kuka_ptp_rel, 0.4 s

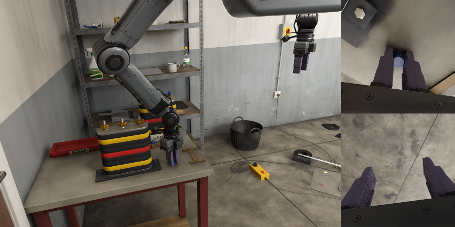R joints 99 60 -122 124 -67 -10 -71, 360 -300 348, 0 0 -100, 65 -76 0, 76. L joints 2 50 -61 87 -30 -38 -49, 209 313 14, 0 0 -100, 65 -76 0, 19. Torso joints 693. Base. Camera -668 359 573, 93 -5 -36, -7 -100 -5

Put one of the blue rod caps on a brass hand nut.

L: PTP_REL {A1 -0.98, A2 5.72, A3 2.45, A4 9.81, A5 -5.23, A6 -2.54, A7 5.79}
L: GRIP(0.0)
